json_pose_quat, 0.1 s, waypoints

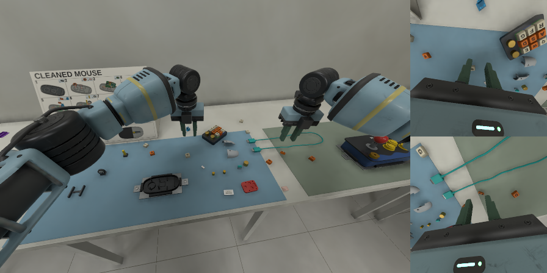R 610 -310 83, 1 1 -100, 0 -100 -1, 30. L 641 60 80, 1 0 -100, 0 -100 0, 30. Base. Head 0 43. Camera 215 0 457, 73 0 -68, 0 -100 0
{"right": {"position": [0.610, -0.310, 0.083], "rotation": [0.006, -1.000, -0.001, -0.003], "gripper": 0.030}, "left": {"position": [0.641, 0.060, 0.080], "rotation": [0.001, -1.000, 0.000, -0.003], "gripper": 0.030}, "base": [0.000, 0.000, 0.000], "head": [-0.001, 0.751]}

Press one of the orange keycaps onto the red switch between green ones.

{"right": {"position": [0.610, -0.309, 0.083]}, "left": {"rotation": [0.002, -1.000, 0.004, -0.003]}, "base": [0.000, -0.050, -0.010], "head": [0.005, 0.737]}
